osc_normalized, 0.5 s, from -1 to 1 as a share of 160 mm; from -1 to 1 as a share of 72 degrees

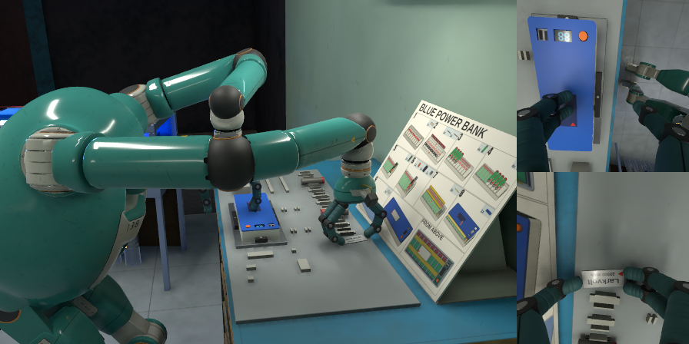R 636 -103 11, 0 0 -100, -93 -37 0, 52, tips 0 -35 132, 12 34 133, -12 34 133. L 369 -34 58, 0 0 -100, -98 -20 0, 85, tips 0 52 146, 12 -50 146, -12 -51 146. Base. Camera 512 -1047 481, -7 94 -32, 100 7 -2

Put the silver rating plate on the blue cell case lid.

[0.000, 0.000, 0.000, 0.000, 0.000, 0.000, 0.48, 0.000, 0.007, 0.008, 0.000, -0.007, 0.000, 0.000, -0.008, 0.000, 0.000, 0.000, 0.003, 0.000, 0.000, 0.000, -0.37, 0.000, 0.000, 0.000, 0.000, -0.002, 0.006, 0.000, 0.000, 0.000, 0.000, 0.000, 0.000]
